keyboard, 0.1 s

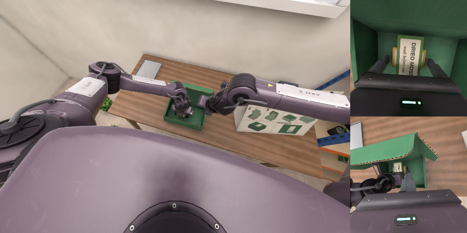R 144 528 300, -9 88 46, 93 24 -28, 0. L 48 707 351, 7 96 26, 96 0 -29, 106. Base. Camera 1558, 0 91 41, 100 0 0

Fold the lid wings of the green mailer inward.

R> d15 f2 s5 i1 l1 z40 L> a5 r21 s7 i2 l1 z4
